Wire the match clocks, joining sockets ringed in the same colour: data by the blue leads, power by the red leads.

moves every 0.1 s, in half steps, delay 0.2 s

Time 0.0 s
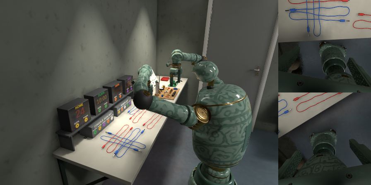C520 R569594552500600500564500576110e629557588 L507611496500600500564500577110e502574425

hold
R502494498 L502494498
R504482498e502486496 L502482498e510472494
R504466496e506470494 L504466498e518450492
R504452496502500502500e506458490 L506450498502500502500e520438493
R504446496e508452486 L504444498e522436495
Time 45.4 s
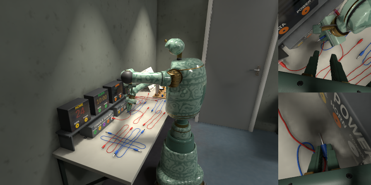C520 R467684621470589466423498564012e546614670 L474633607493595532598500520027e478570518

R486504508
R482504512
R480504511498498494510
R482504512498498492507
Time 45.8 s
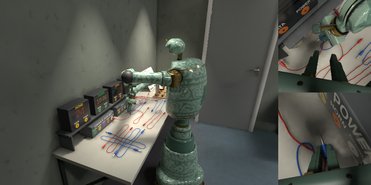C520 R467684621469589467423498564012e546614669 L475632607493594532598500520027e478570518

hold
hold
R488502514
R492502518
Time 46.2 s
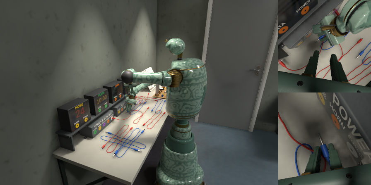C520 R466685621466588467424495565019e546614669 L475632607493594532598500520027e478570518

R495502524
R497502528
R497502528
hold
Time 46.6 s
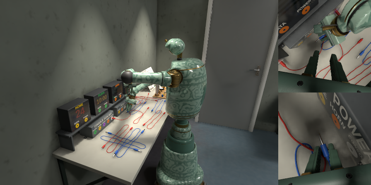C520 R467685621467589467423495564019e546614670 L474632607493594532598500520027e478570518

hold
hold
hold
R498502508494502490500
R500500496494500490500e490492492
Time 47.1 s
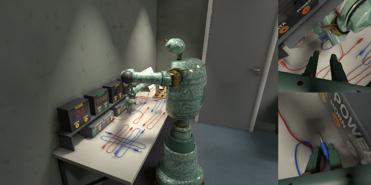C520 R467685622469589468422495562019e546614670 L475632607493594532598500520027e478570518

R500500494
R500500496
hold
hold
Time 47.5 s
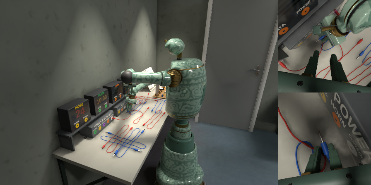C520 R467684622470590467422497563019e545613670 L474633608493595532598500520027e478570518

hold
R502502496
R506502492498498496481
hold
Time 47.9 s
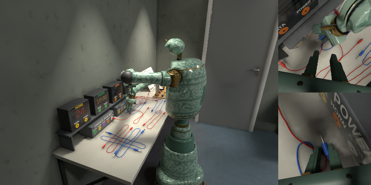C520 R467684621471589466422498563019e545613670 L474633608493595532598500520027e478570518

hold
R504508500
R502508498
R498508484
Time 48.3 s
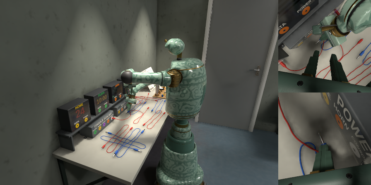C520 R468683620472589465422499563000e545612670 L474633607493594532598500520027e478570518

R493508470
R489508458
R489508458500500498519
R493508472
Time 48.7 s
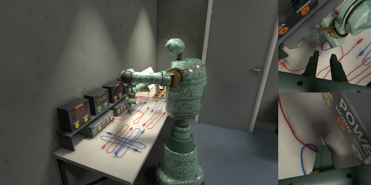C520 R467683618472590466422500563000e544612668 L474633608493595532598500520027e478570518

R500510486
hold
hold
R506508504
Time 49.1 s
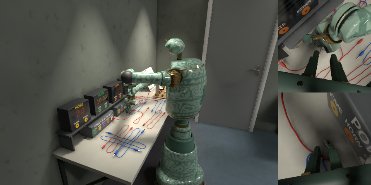C520 R466683612473590466422500563019e542613663 L474633607493595532598500520027e478570518

R510508508
R510508508
hold
hold
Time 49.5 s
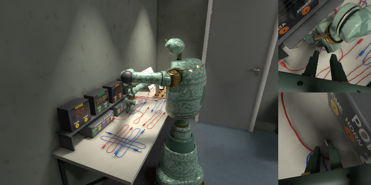C520 R466683613472590466422500563019e542613665 L474633607493594532598500520027e478570518

hold
hold
R502498504500500500503
R500488502500502500509
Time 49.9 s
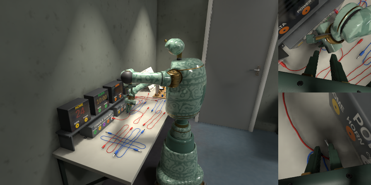C520 R467683612472589465422500562019e543613665 L474633607493594532598500520027e478570518

R500482506500510500500
R500480510502518498500
R502488508502514498500
hold
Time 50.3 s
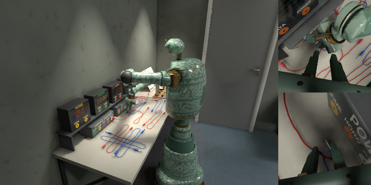C520 R467681613471589466424500564028e543612667 L474633608494595532598500520027e478570518

hold
hold
R496510502500512500503
R492522502500520500500
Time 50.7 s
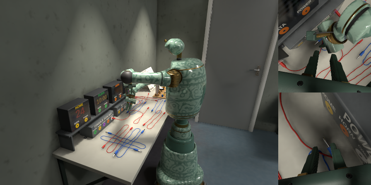C520 R467680614470590468428500569028e543611668 L474633608494595532598500520027e478570518

R496524500500516500500
R500516500
R502508502
hold
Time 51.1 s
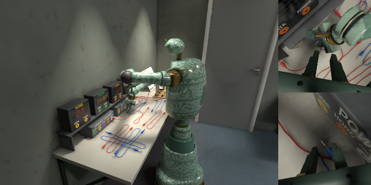C520 R465684614467590471435500576031e543613666 L474633607494595532598500520027e478570518

hold
hold
hold
R500500498
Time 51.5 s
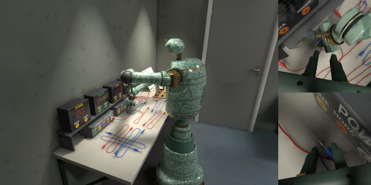C520 R466685615467590471435500576031e543613666 L474633607494595532598500520027e478570518

R500504498
R500508498
R500508500
R502506500
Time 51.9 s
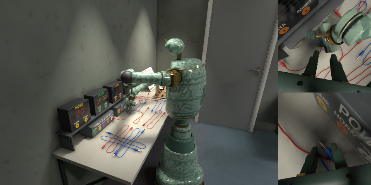C520 R465685614467590471435500576031e543613665 L474633607494595532598500520027e478570518

R500498500
R500498500
hold
hold
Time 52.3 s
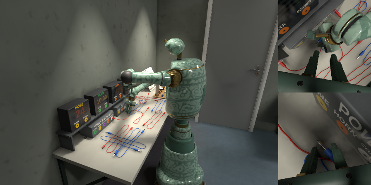C520 R465686615467590471435501576031e543614665 L474633607493595532598500520027e478570518

hold
hold
hold
R506500508
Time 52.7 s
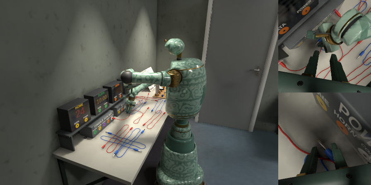C520 R465686614467590471435500576031e543614665 L474633607494595532598500520027e478570518

R510498514502500502500
R511498520
R510500518
R508500516
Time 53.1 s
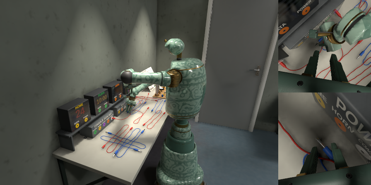C520 R466686616466590472435500576031e544614667 L474633607494594532598500520027e478570518

R506500510
hold
R502500502
hold
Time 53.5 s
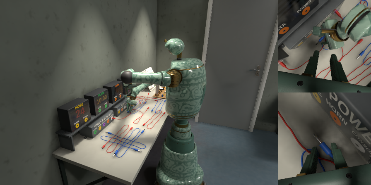C520 R468686619466590472435499576031e546614670 L474633607494595532598500520027e478570518

hold
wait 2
R504500502
R506500504500500500469
hold
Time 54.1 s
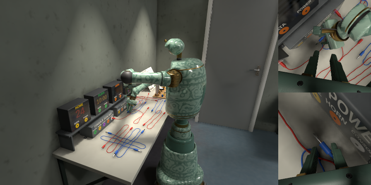C520 R468686619466590472435499576031e546614670 L474633607494595532598500520027e478570518

hold
hold
hold
hold
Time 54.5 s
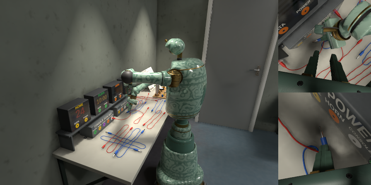C520 R469684621465589472435499576000e547613671 L475632608493594532598500520027e478570518

R498512496
R498506496
R498496496
R500474500500502500500
R502450506500506502500
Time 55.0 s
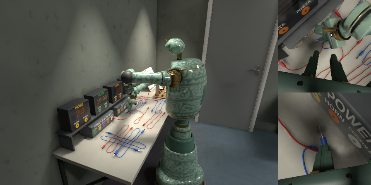C520 R469684621466590472435499576000e546613672 L474633608493595532598500520027e478570518

R505432520500514502500
R509422530500522500500
R511416542500530498500
R515414548500536498500 L502500500
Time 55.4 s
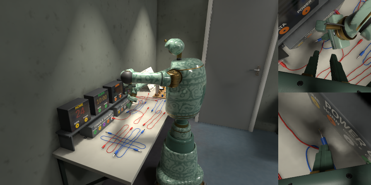C520 R469675622464589474439499580000e547609676 L474633607493594532598500520027e478570518

R517412550500540500500e517442544 L510506504500504500500
R515410552500540500500 L522516511500508500500
R515412554500538498500 L540530519502514500500
R517412554500538498500 L555542527502522500500
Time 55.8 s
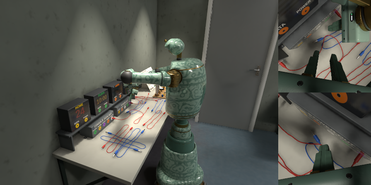C520 R472660631460590482458499591000e551598686 L474633608494594532598500520027e478570518

R517412552500540500500 L567554534502528500500
R517410552500540500500 L577562540502530500500
R517412552500540498500 L581564540504532500500
R515412554500540498500 L583564542504532500500
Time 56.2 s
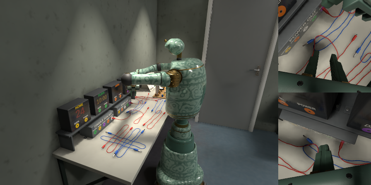C520 R475638643456589496489500599000e555586693 L485642614499594534600500504027e478576524

R517412552502540498500 L583564540504532500500
R517416552502538500500 L579562540504532500500
R515440544500534500500 L571556536504530500500
R511472536500528498500 L563548532502526498500
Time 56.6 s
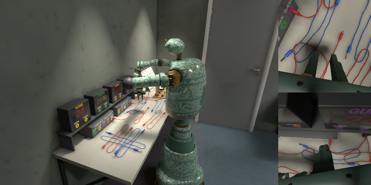C520 R478622653456590507515500599000e558573697 L501654622506594535599500483027e480587536

R507518524500518498500 L545534521502518498500
R506556514500510500500 L528520513502510500500
R504586504 L512510506
R502602500
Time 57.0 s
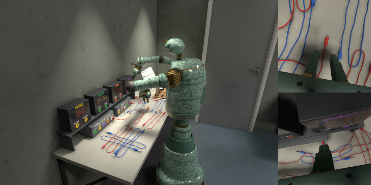C520 R481614663460590517538500593000e560568698 L516667630515593534592500462027e484597545

R498604500
R494594502
R492576504
R490558504
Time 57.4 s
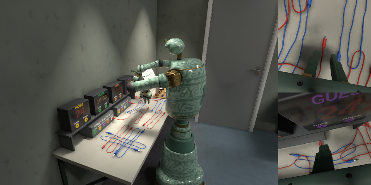C520 R481632663460590517540500592000e560579698 L518668631515593535592500460027e485598546

R490534504
R494518502
R498506500
R500502500
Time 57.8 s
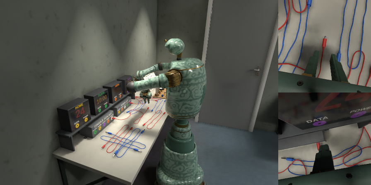C520 R479648665460590518540500592000e559587696 L518668631515593535592500460027e485598546

hold
hold
R500500490500494500513 L498496490
R501504476500486500500 L493490476
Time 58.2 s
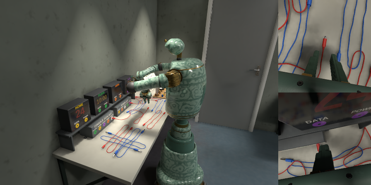C520 R478649665460590518539500592000e559588696 L517668631515593535592500460027e485598546

R501510456500474500500 L481484457
R500514438500462500500e490508492 L474478439
R500520420500450500500e486512488 L466472423
R500528410500444500509e482522482 L462468413
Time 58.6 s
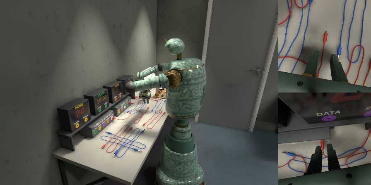C520 R478650658458590512526500597013e558589696 L515666624515593535592500460027e483596541

R501540406498442500500e479530475 L466470417
R500546408498444500505 L472476429
R502544418498448500500 L479482449
R502538428500456502500 L485488470
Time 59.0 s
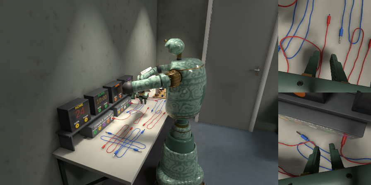C520 R478658639457590494485500599027e555593692 L507660607514593535592501461027e479591522

R501528450500468502500 L494494486
R501518468498480500500
R500508486
R500502496500498500503
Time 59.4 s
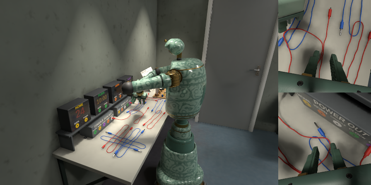C520 R478665627460590483459499591027e551599686 L505657601515593535592500460027e479588514

hold
hold
R502498500
hold
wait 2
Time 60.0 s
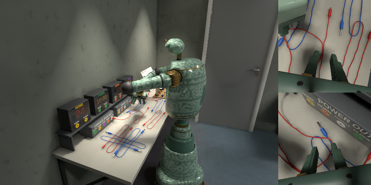C520 R478666625461590481456500590030e550600685 L505657601515593535592500460027e479588514

R492506494
R482516488500498500497
R469530479
R455542473500496500500
R451548471
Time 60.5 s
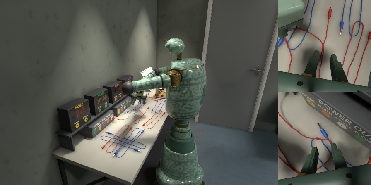C520 R477668624461590481455500589027e549601683 L505657601515593535592500460027e479588514

R457550473500498502500
R470546483500498502500
R484542490
R494530496
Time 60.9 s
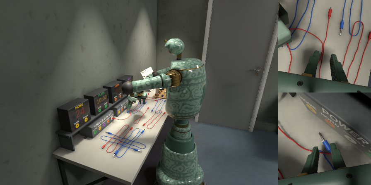C520 R467677618462590480453500588027e543607671 L505658601515593535592500460027e479588514

R500520498
hold
hold
hold
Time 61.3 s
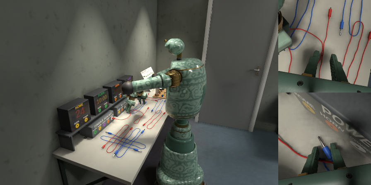C520 R464684617461590479453500588027e542611667 L505657601515593535592500460027e479588514

R500500502
R500504500
R500506500
R500508500
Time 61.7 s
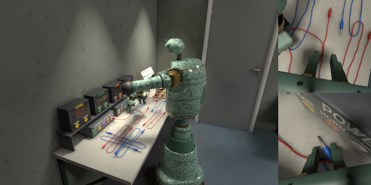C520 R465685617461590480453500588027e542611666 L505657601515593535592500460027e479588514

R502508500
R502508498
R500506500
R500500500
